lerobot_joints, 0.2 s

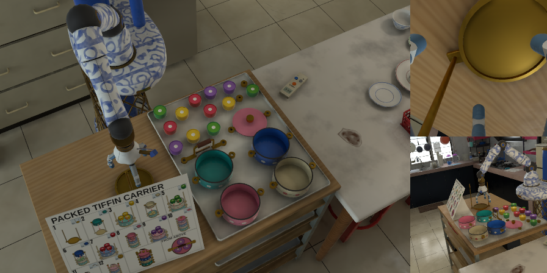R joints 29 42 17 101 -18 41 62, 515 -133 71, -2 0 -100, 44 -90 0, 123, tips 0 -70 146, 60 35 147, -61 35 147. Torso joints 581. Base. Camera 1308 -245 1419, -49 25 -84, 46 89 -1
{"j1.pos": 28.9, "j2.pos": 41.9, "j3.pos": 17.2, "j4.pos": 100.8, "j5.pos": -18.3, "j6.pos": 40.8, "j7.pos": 62.5, "grip.pos": 87, "thumb_x.pos": 0.0, "thumb_y.pos": -69.6, "thumb_z.pos": 146.4, "index_x.pos": 60.0, "index_y.pos": 34.6, "index_z.pos": 146.9, "middle_x.pos": -60.6, "middle_y.pos": 35.1, "middle_z.pos": 146.7, "t1.pos": 581.2, "forward.pos": 0.0, "left.pos": 0.0, "turn_left.pos": 0.0}

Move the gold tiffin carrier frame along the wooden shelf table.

{"j1.pos": 29.1, "j2.pos": 41.7, "j3.pos": 17.3, "j4.pos": 101.4, "j5.pos": -18.8, "j6.pos": 39.6, "j7.pos": 61.8, "grip.pos": 87, "thumb_x.pos": 0.0, "thumb_y.pos": -69.6, "thumb_z.pos": 146.4, "index_x.pos": 60.3, "index_y.pos": 34.9, "index_z.pos": 146.8, "middle_x.pos": -61.0, "middle_y.pos": 35.2, "middle_z.pos": 146.7, "t1.pos": 581.2, "forward.pos": 0.1, "left.pos": -0.1, "turn_left.pos": 0.0}
